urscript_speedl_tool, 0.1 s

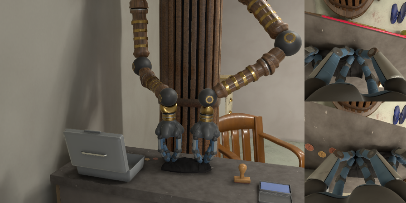R 79 556 1342, 4 100 -1, 61 -3 -80, 12, tips 0 -13 179, 16 0 179, 0 19 180, -17 0 179. L 225 557 1322, -5 100 1, 79 3 61, 13, tips 0 15 179, 18 0 180, 0 -17 179, -18 1 179. Camera 577, 0 21 98, 100 1 0

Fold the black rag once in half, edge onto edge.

speedl(in_tool([0.004, 0.005, 0.000, -0.01, 0.02, 0.01]), a=5) # right
rq_move(255) # right
set_thumb([0.000, 0.017, 0.002]) # right
set_index([-0.014, -0.001, 0.001]) # right
set_middle([0.003, -0.011, 0.001]) # right
set_ring([0.011, -0.004, 0.002]) # right
speedl(in_tool([0.008, -0.002, 0.002, 0.07, 0.04, 0.00]), a=5) # left
rq_move(255) # left
set_thumb([0.000, -0.018, -0.004]) # left
set_index([-0.020, 0.000, -0.003]) # left
set_middle([0.001, 0.015, -0.003]) # left
set_ring([0.000, 0.000, 0.000]) # left
